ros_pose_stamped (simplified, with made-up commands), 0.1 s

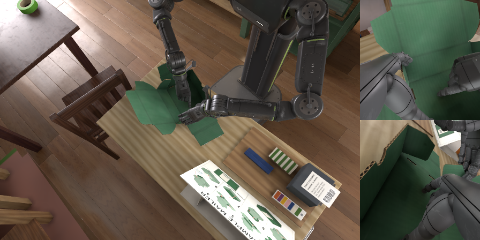R 478 -23 11, 5 -2 -100, 44 90 0, 62, tips 13 -12 102, 13 89 103, 6 37 62, -8 33 55, -18 33 50. L 510 66 76, -31 -52 -80, -95 23 22, 81, tips 13 31 89, 18 -110 90, 5 -112 90, -11 -112 87, -26 -104 71. Base. Camera 779 454 1071, -17 -36 -92, -75 65 -11
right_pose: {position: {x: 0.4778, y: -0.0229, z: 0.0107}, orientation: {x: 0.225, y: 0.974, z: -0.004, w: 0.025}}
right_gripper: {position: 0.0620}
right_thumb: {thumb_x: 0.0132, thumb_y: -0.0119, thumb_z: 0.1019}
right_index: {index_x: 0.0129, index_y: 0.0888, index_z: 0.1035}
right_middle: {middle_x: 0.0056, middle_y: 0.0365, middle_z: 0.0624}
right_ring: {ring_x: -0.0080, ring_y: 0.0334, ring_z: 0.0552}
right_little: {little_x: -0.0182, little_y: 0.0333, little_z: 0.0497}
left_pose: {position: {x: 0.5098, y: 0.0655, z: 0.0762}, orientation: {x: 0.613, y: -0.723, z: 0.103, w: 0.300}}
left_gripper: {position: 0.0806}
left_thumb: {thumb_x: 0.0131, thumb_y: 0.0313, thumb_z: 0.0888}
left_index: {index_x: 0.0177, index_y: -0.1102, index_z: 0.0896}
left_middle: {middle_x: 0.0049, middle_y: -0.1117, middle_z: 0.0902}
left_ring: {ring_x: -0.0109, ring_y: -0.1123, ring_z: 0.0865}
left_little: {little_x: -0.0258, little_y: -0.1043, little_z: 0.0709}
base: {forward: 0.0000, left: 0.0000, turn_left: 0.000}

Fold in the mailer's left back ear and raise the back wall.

right_pose: {position: {x: 0.4770, y: -0.0247, z: -0.0003}, orientation: {x: 0.225, y: 0.974, z: -0.007, w: 0.024}}
right_gripper: {position: 0.0471}
right_thumb: {thumb_x: 0.0160, thumb_y: -0.0060, thumb_z: 0.1031}
right_index: {index_x: 0.0146, index_y: 0.0750, index_z: 0.1066}
right_middle: {middle_x: 0.0056, middle_y: 0.0366, middle_z: 0.0625}
right_ring: {ring_x: -0.0081, ring_y: 0.0338, ring_z: 0.0548}
right_little: {little_x: -0.0181, little_y: 0.0333, little_z: 0.0498}
left_pose: {position: {x: 0.4839, y: 0.0713, z: 0.0750}, orientation: {x: 0.613, y: -0.723, z: 0.099, w: 0.304}}
left_thumb: {thumb_x: 0.0128, thumb_y: 0.0314, thumb_z: 0.0893}
left_index: {index_x: 0.0176, index_y: -0.1099, index_z: 0.0893}
left_middle: {middle_x: 0.0036, middle_y: -0.1106, middle_z: 0.0908}
left_ring: {ring_x: -0.0104, ring_y: -0.1106, ring_z: 0.0882}
left_little: {little_x: -0.0261, little_y: -0.1053, little_z: 0.0695}
